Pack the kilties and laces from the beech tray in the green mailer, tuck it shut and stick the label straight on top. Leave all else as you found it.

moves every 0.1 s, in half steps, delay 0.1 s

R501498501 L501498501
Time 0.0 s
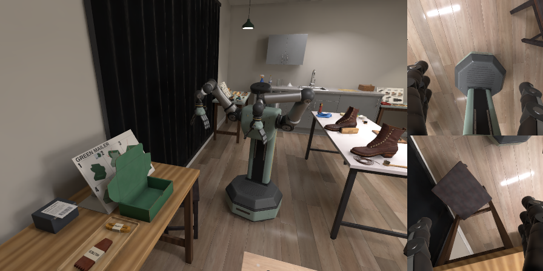C521 R492627636500600500585500447126t500425645i523574647m500574647r477574647e517556707 L596641601500600500415500553126t500576645i523426647m500426647r477426647e671558593

R501496501
R503492500e500494494 L503492500e499494499
R504484501e500486497 L503486500e499488499
R504478501e500480497 L501478501e499480499
R501472501e499474496 L503474503e499474499
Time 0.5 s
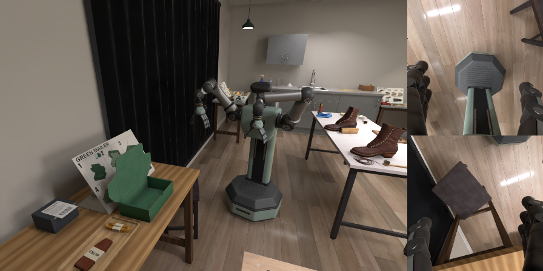C521 R492624636500600500585500447126t500425645i523574647m500574647r477574647e517555707 L596639600501600500415500553126t500576645i523426647m500426647r477426647e671556593

R501466501e499468496 L501466501e499468499
R501460501e499462496 L503462500e499464499
R501456501e501458496 L503456500e499460499
R503450500e503456494 L501450501e499456501
R504446501e506454494 L501446501e499454504
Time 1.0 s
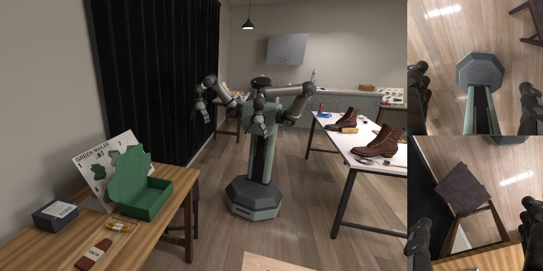C521 R492614636500600500585500447126t500425645i523574647m500574647r477574647e517545707 L596628600501600500415500553126t500576645i523426647m500426647r477426647e671547593

R503450503e504456493 L503452503e499458501
R501456501e501458496 L503456503e499460499
R503460500e499462496 L501460501e499460499
R503458500e499460496 L503460500e499460499
R501456501e499460496 L503458500e499460499
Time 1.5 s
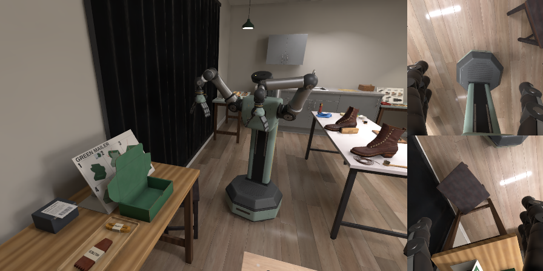C521 R492602636500600500585500447126t500425645i523574647m500574647r477574647e518533707 L596616600501600500415500553126t500576645i523426647m500426647r477426647e672535594

R501456501e500460494 L501456501e497460500
R501460501e500460494 L501458501e497460500
R503458500e501458496 L501456501e499458499
R504458501e499460496 L504460501e499460499
R504458501e499460496 L503460503e499462499
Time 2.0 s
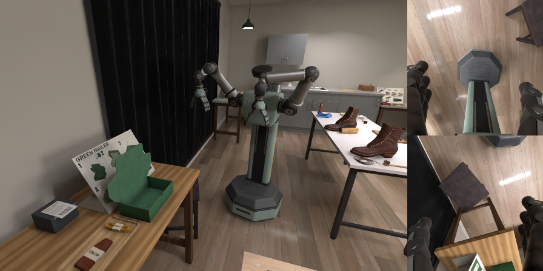C521 R492590636500600500585500447126t500425645i523574647m500574647r477574647e518522707 L596605600501600500415500553126t500576645i523426647m500426647r477426647e671524594

R501456501e501460496 L501456501e497460500
R501456501e501458496 L501456501e497460500
R503458503e499460496 L503460500e499460499
R504458501e499460496 L503460500e497460497
R503456500e500458494 L501456501e499460499
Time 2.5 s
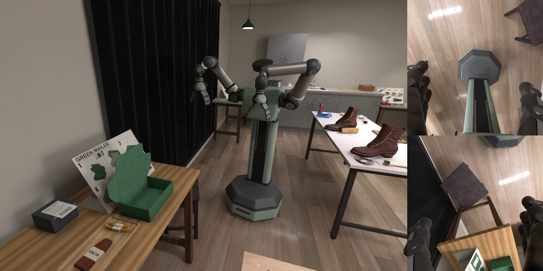C521 R492579636500600500585500447126t500425645i523574647m500574647r477574647e518511707 L596594600501600500415500553126t500576645i523426647m500426647r477426647e672513594

R501456501e500458494 L503456503e499460499
R503458503e499460496 L504458501e499460499
R503460503e499460496 L503460500e499460499
R503456500e500458494 L501458501e497460500
R503456500e500458494 L501458501e497458500
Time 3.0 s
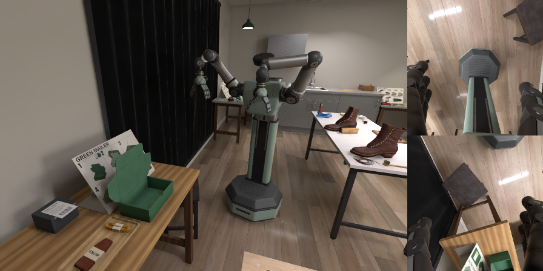C521 R492568636500600500585500447126t500425645i523574647m500574647r477574647e518500707 L596582600501600500415500553126t500576645i523426647m500426647r477426647e672501594

R504456501e500458494 L503456503e497458500
R503458503e499460496 L504458501e499460499
R501456501e500458494 L501456501e499460499
R501456501e500458494 L501456501e497460500
R503456500e500458494 L503456503e497460500
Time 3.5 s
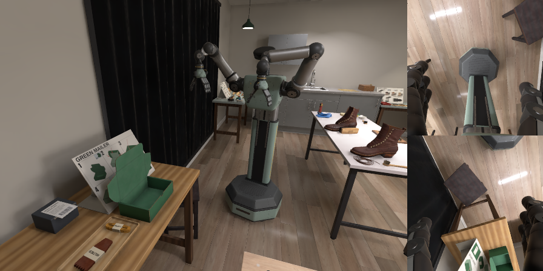C521 R492556636500600500585500447126t500425645i523574647m500574647r477574647e518488707 L596571600500600500415500553126t500576645i523426647m500426647r477426647e672490594

R504456501e500460494 L504458501e499460499
R504458501e500460494 L503460500e499460499
R503460503e499460496 L503462500e497462497
R501458501e500458494 L503458503e497460497
R503456500e500458494 L503456503e497458500
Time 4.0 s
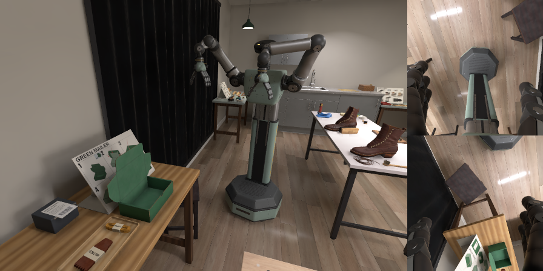C521 R492545636500600500585500447126t500425645i523574647m500574647r477574647e518477707 L596560600501600500415500553126t500576645i523426647m500426647r477426647e672479593

R504452501e500458494 L501454501e499456501
R503454503e500458494 L503456500e497458500
R503458503e500460494 L504458501e499460499
R504458501e500460494 L503458503e497460497
R504462501e497462494 L503462503e497462497
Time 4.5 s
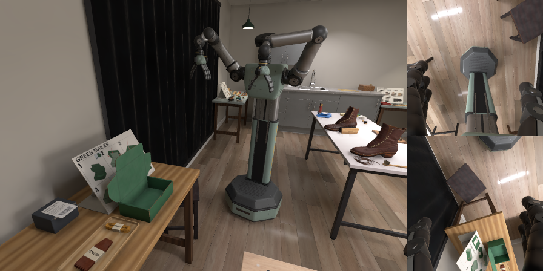C521 R492534636500600500585500447126t500425645i523574647m500574647r477574647e518465707 L596548600501600500415500553126t500576645i523426647m500426647r477426647e672467594

R501468501e494464497 L503468500e497464494
R501474501e494470497 L503474500e497470494
R504482501e497480494 L503482503e497480497
R504486501e500488494 L503488503e497490500
hold
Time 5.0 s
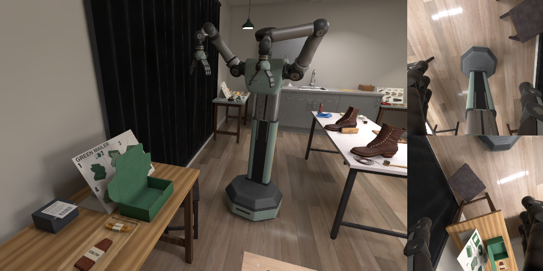C521 R492527636500600500585500447126t500425645i523574647m500574647r477574647e517457707 L596541601501600500415500553126t500576645i523426647m500426647r477426647e671458593

L503496500
hold
hold
hold
B501501499
B503503497
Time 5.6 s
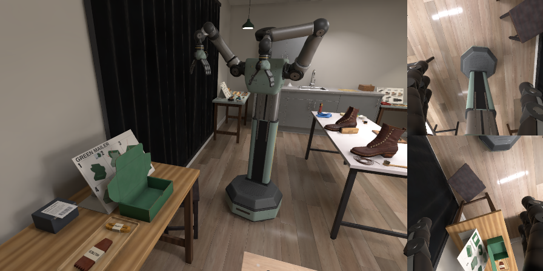C521 R492527636500600500585500447126t500425645i523574647m500574647r477574647e517456707 L596541600501600500415500553126t500576645i523426647m500426647r477426647e671458593

B506506495
B509510492
B513514489
B516517486
B519520483
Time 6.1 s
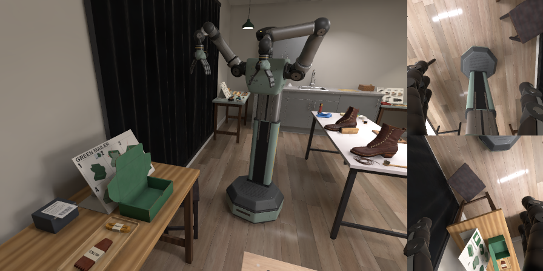C521 R492527634500600500583500445126t500425645i523574647m500574647r477574647e518456704 L594541595501600500417501555126t500576645i523426647m500426647r477426647e670458586

B522523481
B525526478
B528529475
B531531473
B534534471
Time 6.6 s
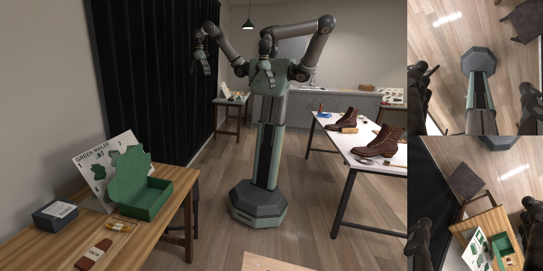C521 R491527627500600500578500438126t500425645i523574647m500574647r477574647e524456695 L591541580501600500421501562126t500576645i523426647m500426647r477426647e666458566

B536537469
B539540466
B541541464
B544543462
B545545462
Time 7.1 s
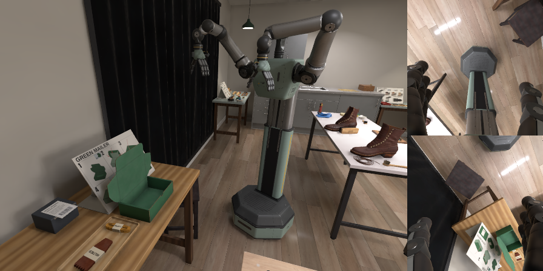C521 R490526616500600500570500429126t500425645i523574647m500574647r477574647e530456680 L582541557501600500430500571126t500576645i523426647m500426647r477426647e655458535

B547547460
B548548458
B550549457
B551550456
B552552455
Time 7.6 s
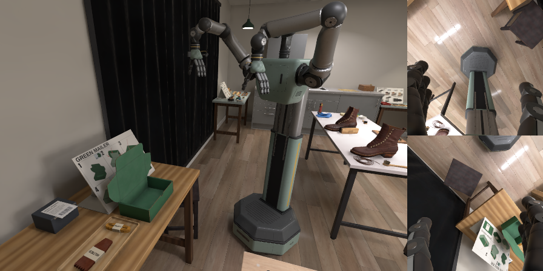C521 R486526603500600500558500419126t500425645i523574647m500574647r477574647e535456661 L568541530501600500442500581126t500576645i523426647m500426647r477426647e637458498

B552552455
B552552455
B554553454
B553552455
B553552455
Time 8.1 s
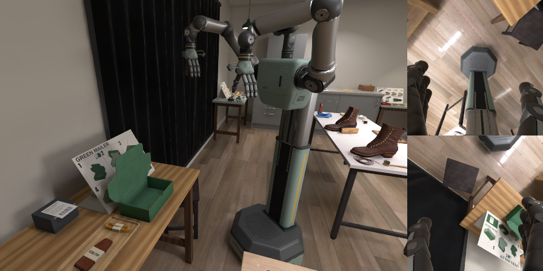C521 R479526589500600500543500410126t500425645i523574647m500574647r477574647e538456638 L547541503501600500457500590126t500576645i523426647m500426647r477426647e610458460

B552552455
B553552454
B552551455
B550550457
B549549458
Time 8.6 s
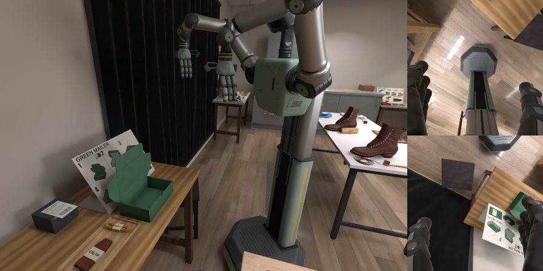C521 R470526577500600500527500404126t500425645i523574647m500574647r477574647e537456615 L523541481501600500473500596126t500576645i523426647m500426647r477426647e577458427

B549548458
B547547460
B544544462
B543543463
B541541465
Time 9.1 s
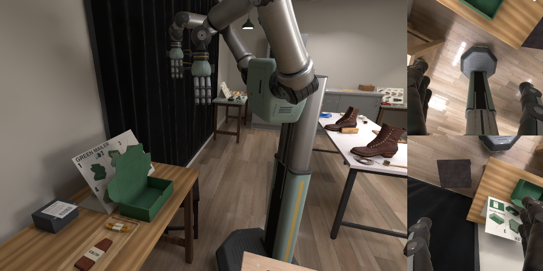C521 R461526568500600500512500401126t500425645i523574647m500574647r477574647e532456595 L498541465501600500488500599126t500576645i523426647m500426647r477426647e543458403

B538539466
B536537468
B533534471
B530530474
B527528476
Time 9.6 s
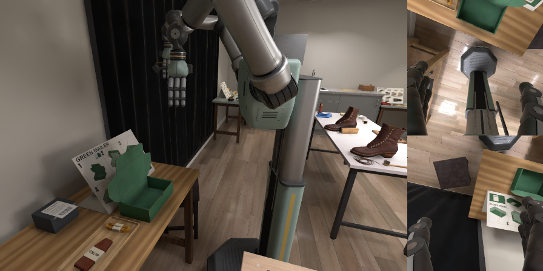C521 R452526562500600500500500400126t500425645i523574647m500574647r477574647e526456580 L477541455501600500500500600126t500576645i523426647m500426647r477426647e513458388

B524525479
B521522481
B518519484
B515516487
B513513489
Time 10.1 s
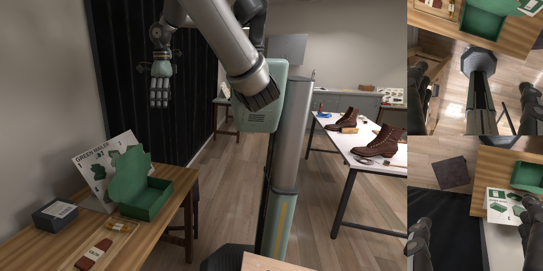C521 R447526559500600500493500400126t500425645i523574647m500574647r477574647e522456571 L464541450501600500507500600126t500576645i523426647m500426647r477426647e494458380

B509509492
B505506495
hold
hold
hold
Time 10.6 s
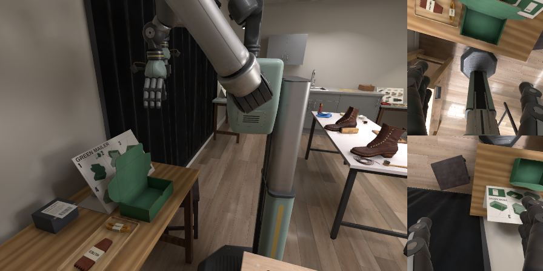C521 R445527558500600500491500400126t500425645i523574647m500574647r477574647e520456568 L459541449501600500509500600126t500576645i523426647m500426647r477426647e487458378

hold
hold
hold
hold
hold
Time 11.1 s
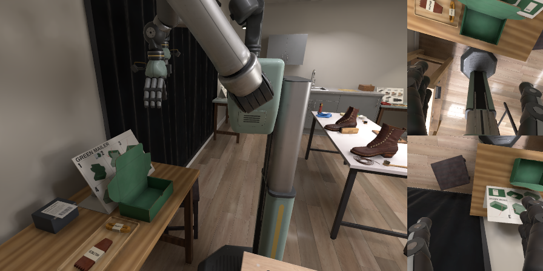C521 R445527558500600500491500400126t500425645i523574647m500574647r477574647e520456568 L460541449501600500509500600126t500576645i523426647m500426647r477426647e487458378

hold
hold
hold
R501500501
R506502511500496503500
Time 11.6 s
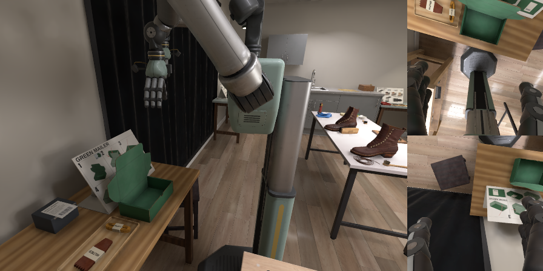C521 R446527558500600500491500400126t500425645i523574647m500574647r477574647e520456568 L460541449500600500509500600126t500576645i523426647m500426647r477426647e487458378

R512504525499490504500
R516506541499484504500
R521512553499480507500
R527520562499474510500e545518540
R531528566497470511500e553524546
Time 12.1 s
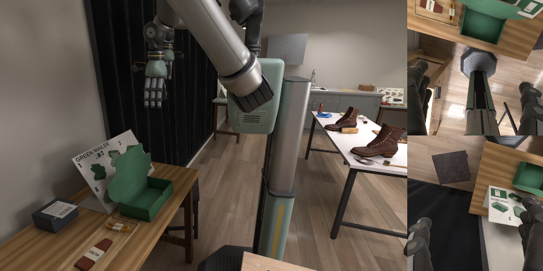C521 R449529569496600498504499400126t500425645i523574647m500574647r477574647e526459574 L460541449500600500509500600126t500576645i523426647m500426647r477426647e487458378

R534538566496464513500e555534553
R535552562497458514500e558546558
R532564550497454517500e558556558
R530578538496450518500e556570560
R525588526496452518500e548580557
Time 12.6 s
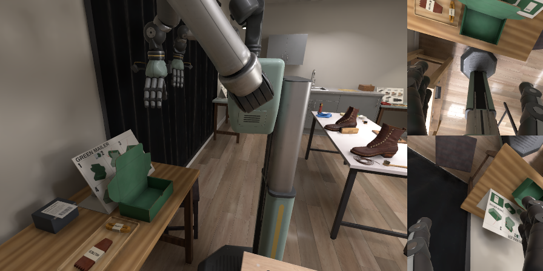C521 R457544585484598491542498409126t500425645i523574647m500574647r477574647e542469589 L460541449500600500509500600126t500576645i523426647m500426647r477426647e487458378

R519602518496458518500e538590553
R513612512497468517500e528598549
R507618504499474513500e515602542
R504624490500476511500e505606535
R502622474502478510500e499606527
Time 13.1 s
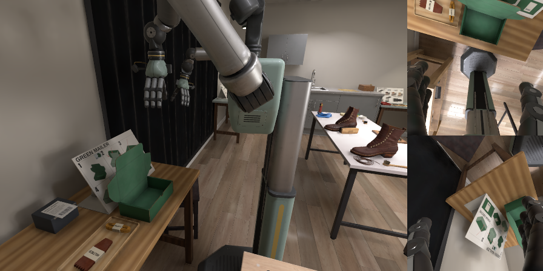C521 R460574588475595480570504429126t500425645i523574647m500574647r477574647e552495603 L460541449500600500509500600126t500576645i523426647m500426647r477426647e487458378

R498616459502476510500e490604519
R496606446502474510500e485600510
R496596435502474510500
R493584429502476510500e479586502
R493572429500478508500e482580496
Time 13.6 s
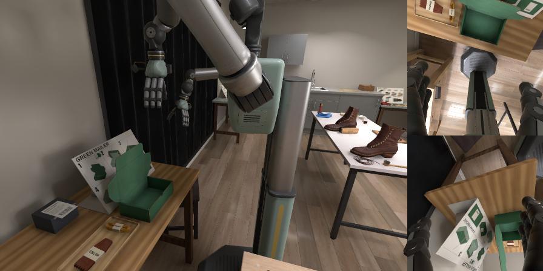C521 R458604575472593474584511447126t500425645i523574647m500574647r477574647e550522607 L460541449500600500509500600126t500576645i523426647m500426647r477426647e487458378

R490556432500480508500e479570493
R496548438502482507500e480558492
R495532448502484507500e483546492
R498522459501488504500e484534493
R501514473501492501500
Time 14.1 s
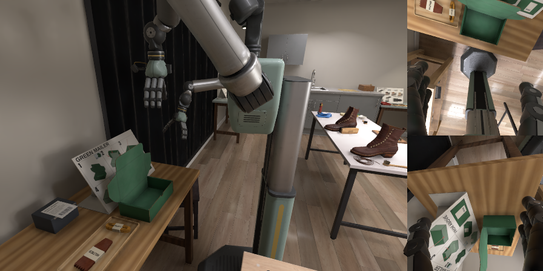C521 R456618558471591470591517463126t500425645i523574647m500574647r477574647e545539606 L460541449500600500509500600126t500576645i523426647m500426647r477426647e487458378

R500504486
R501500496
hold
hold
hold
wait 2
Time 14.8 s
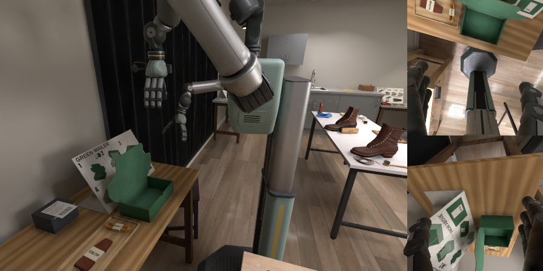C521 R455620556472591469592517466126t500425645i523574647m500574647r477574647e544542605 L460541449500600500509500600126t500576645i523426647m500426647r477426647e487458378

R504496496
hold
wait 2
B502504500
B508514500
B516526500
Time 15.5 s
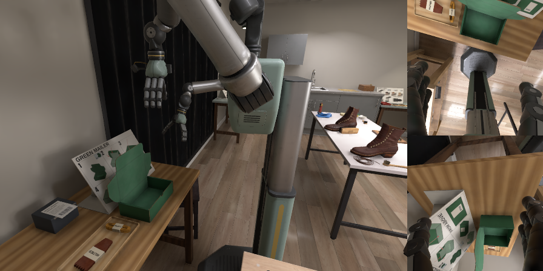C521 R456619555472591469592517466126t500425645i523574647m500574647r477574647e543542605 L460541449500600499509501600126t500576645i523426647m500426647r477426647e487458378

B520532500
B517529500
B510518501
R511498508499500501500
hold
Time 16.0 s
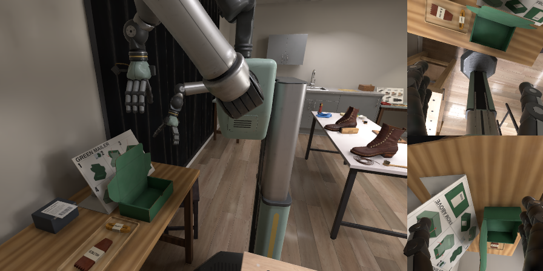C521 R444619540472591470592517466126t500425645i523574647m500574647r477574647e534542592 L448542433501600501509499600126t500576645i523426647m500426647r477426647e477458365

hold
hold
R493498490
hold
hold
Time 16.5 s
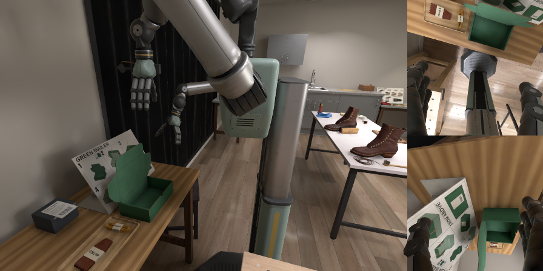C521 R447619544471591469592517465126t500425645i523574647m500574647r477574647e535541593 L451541438500600499509501600126t500576645i523426647m500426647r477426647e478458365

hold
hold
R506498503 L506498503
R501492499 L501494499
R499478496e496488499 L498480493e499482501
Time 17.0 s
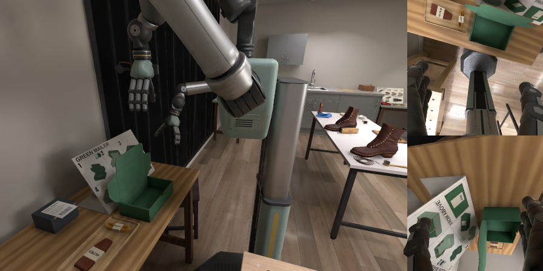C521 R447619543471591469592517466126t500425645i523574647m500574647r477574647e535541592 L451541436500600499509501600126t500576645i523426647m500426647r477426647e478458365

R500462494e496468499 L500464492e499464501
R501450496e499458499 L503452494e499456501
R504448499e499458499 L506448497e501456504
R504452499e499460499 L506452500e500456506
R504462499e497466497 L503464500e494460503
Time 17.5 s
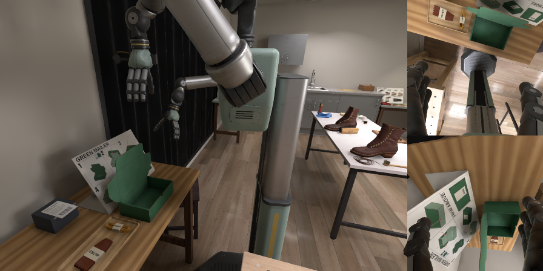C521 R446609542471591469592517466126t500425645i523574647m500574647r477574647e534532592 L450531436500600500509500600126t500576645i523426647m500426647r477426647e478449365

R503478497e497476497 L501478499e492472503
R500492497
hold
hold
hold
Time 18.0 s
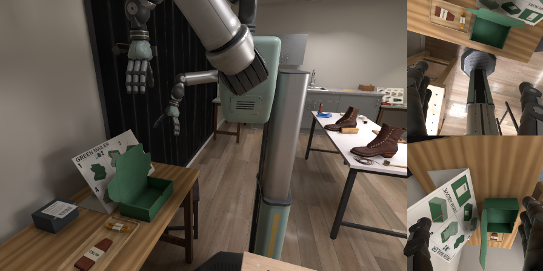C521 R446604542472591469592517466126t500425645i523574647m500574647r477574647e534527592 L450526436501600499509500600126t500576645i523426647m500426647r477426647e477443365

hold
Rt500503500i500497500m500497500r500497500 L486526489497494492500t500496500i500504500m500504500r500504500
Rt500507500i500493500m500493500r500493500 L466556481495490482500t500493500i500507500m500507500r500507500
Rt500510500i500491500m500491500r500491500 L449580476495488476500t500490500i500509500m500509500r500509500
Rt500510500i500490500m500490500r500490500 L441592471495486473500t500490500i500510500m500510500r500510500
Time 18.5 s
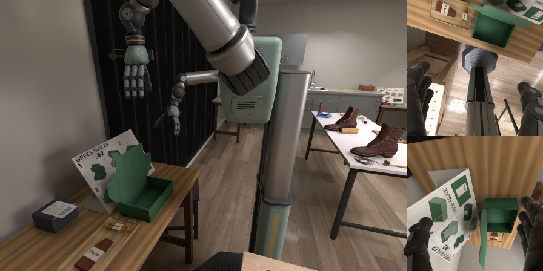C521 R447604542471591469592518466124t500428645i523570647m500570647r477570647e534526592 L447532434507600498505502600124t500572645i523430647m500430647r477430647e473446367

Rt500509500i500490500m500490500r500490500 L441600466495486473500t500491500i500510500m500510500r500510500
Rt500507500i500489500m500489500r500489500 L444600463497488475500t500492500i500511500m500511500r500511500
Rt500506499i500489499m500489499r500489499 L447600460497488477500t500494500i500511500m500511500r500511500
Rt500506499i500489499m500489499r500489499 L448600459498488479500t500494500i500511500m500511500r500511500e451566539
Rt500507499i500489500m500489500r500489500 L451598456500488480500t500493500i500504500m500504500r500504500
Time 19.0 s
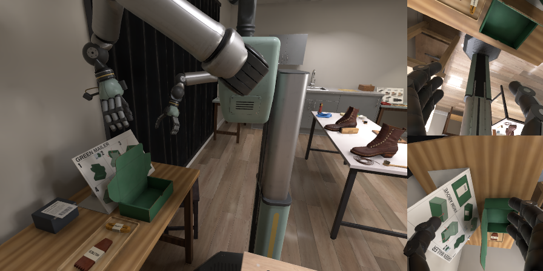C521 R446604542471591469592517466095t500440646i523554647m500554647r477554647e534526592 L431559426533594496494506600095t500559646i523446647m500446647r477446647e457463375

Rt500508499i500489500m500489500r500489500 L451598453500488483500t500492499i500504500m500504500r500504500
Rt500509500i500489500m500489500r500489500 L454600450500488486500t500491499i500503500m500503500r500503500
Rt500510500i500489500m500489500r500489500 L455600446497486489500t500499500
Rt500510500i500489500m500489500r500489500 L459598444497482492500t500489500i500509499m500509499r500509499
Rt500510500i500488500m500488500r500488500 L464594446496482496500t500500499i500501500m500501500r500501500e476600524
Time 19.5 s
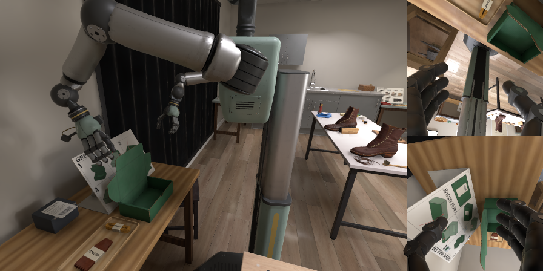C521 R446604542471591469592517466068t500451645i523537646m500537646r477537646e534526592 L418586414549587500483510598079t500550645i523454647m500454647r477454647e446484385

Rt500510500i500488500m500488500r500488500 L469592443494480500500t500497500e483606514
Rt500510500i500494500m500494500r500494500 L475590442493476504500e492606503
Rt500511500i500495500m500495500r500495500 L479594441489470509500e498596487
Rt500512500i500496500m500496500r500497500 L482594444486466514500e502576469
Rt500512500i500497500m500497500r500497500 L489590451485466519500
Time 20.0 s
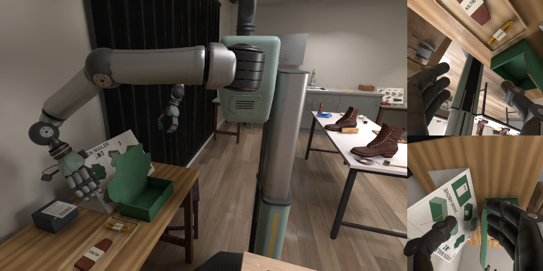C521 R446604542471591469592517466041t500465645i523524646m500524646r477524646e535526592 L409612399548588505462515591074t500547645i523455647m500455647r477455647e443510386

Rt500504499i500497500m500497500r500497500 L494582458483464523500
Rt500512496i500492498m500492498r500492498 L499580466484460526500
Rt500502500i500500501m500500501r500499500 L502578472485458527500
Rt500504500i500499500m500499500r500499500 L505578477484456531500
Rt500499502i500504501m500504501r500504501 L505580483485452536500
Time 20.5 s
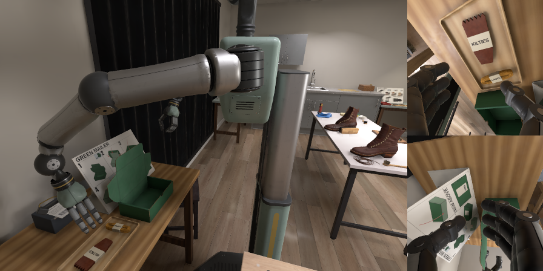C521 R446604542471591469592517466021t500478643i523517646m500517646r477517646e535526592 L406636388528596505430517569074t500547645i523455647m500455647r477455647e447522368

L507572490489454534500
Ri500502500m500502500 L508562494491460530500
Rr500501500 L506534497496478518500
L504510499499492507500
hold
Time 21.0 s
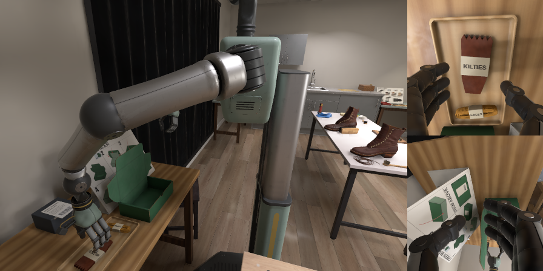C521 R446604542471591469592517466026t500477645i523521647m500521647r477521646e534526592 L407653386501600500408501538074t500547645i523455647m500455647r477455647e454531354

hold
L501498499
hold
L501512499500502500500
L501538496
